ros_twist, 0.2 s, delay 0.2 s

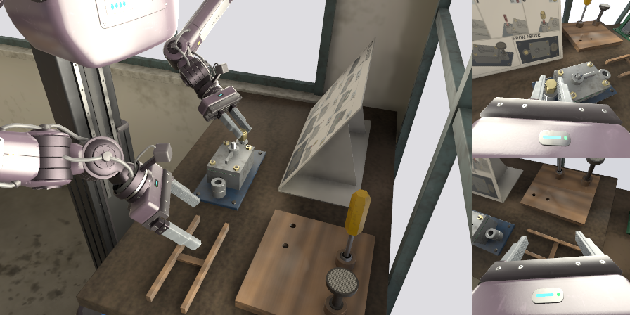R 328 -111 937, 52 44 -73, 64 -77 0, 98. L 203 237 907, 85 -13 -51, -15 -99 0, 23. Base. Camera 688 -482 1463, -46 66 -60, 82 57 0

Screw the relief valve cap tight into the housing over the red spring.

right_twist: {linear: {x: 0.000, y: 0.000, z: 0.000}, angular: {x: 0.00, y: 0.00, z: 0.00}}
right_gripper: {position: 0.098}
left_twist: {linear: {x: 0.000, y: -0.001, z: -0.003}, angular: {x: 0.00, y: 0.00, z: 0.00}}
left_gripper: {position: 0.035}
cmd_vel: {linear: {x: 0.000, y: 0.000}, angular: {z: 0.00}}
